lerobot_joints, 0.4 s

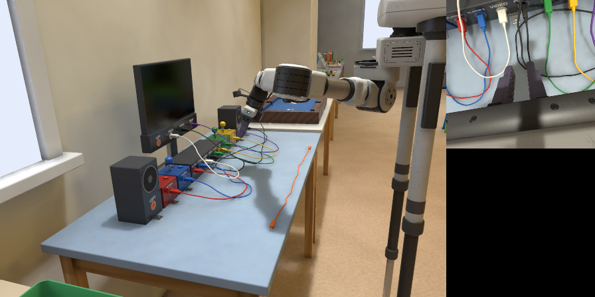R joints -57 102 89 128 -76 -77 -77, 709 -47 156, 43 2 -90, 4 -100 0, 20. Torso joints 594. Base. Camera 308 1211 500, 34 -89 -29, -94 -34 -6
{"j1.pos": -57.0, "j2.pos": 102.4, "j3.pos": 88.6, "j4.pos": 127.9, "j5.pos": -75.7, "j6.pos": -76.8, "j7.pos": -77.0, "grip.pos": 18, "t1.pos": 593.5, "forward.pos": 0.0, "left.pos": 0.0, "turn_left.pos": 0.0}

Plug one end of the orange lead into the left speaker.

{"j1.pos": -66.9, "j2.pos": 102.8, "j3.pos": 89.5, "j4.pos": 134.9, "j5.pos": -73.7, "j6.pos": -80.0, "j7.pos": -89.3, "grip.pos": 18, "t1.pos": 593.7, "forward.pos": 0.0, "left.pos": 0.1, "turn_left.pos": 0.0}
